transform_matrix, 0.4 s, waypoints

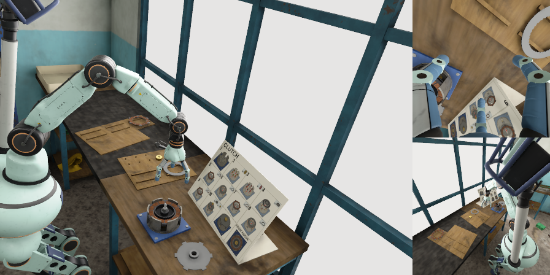R 463 -244 106, -1 0 -100, 100 -1 -1, 126, tips 0 -72 147, 61 35 148, -61 36 148. Base. Camera -160 -1184 922, 56 68 -48, 81 -57 15
matrix: 0.011 1.000 -0.010 0.463 1.000 -0.011 0.000 -0.244 0.000 -0.010 -1.000 0.106; gripper: 0.126; thumb: 0.000 -0.072 0.147; index: 0.061 0.035 0.148; middle: -0.061 0.036 0.148
base: 0.000 0.000 0.000

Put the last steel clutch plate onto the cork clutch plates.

matrix: 0.020 1.000 -0.010 0.560 1.000 -0.020 0.001 -0.117 0.000 -0.010 -1.000 0.069; gripper: 0.132; thumb: 0.000 -0.074 0.147; index: 0.064 0.037 0.147; middle: -0.064 0.037 0.147
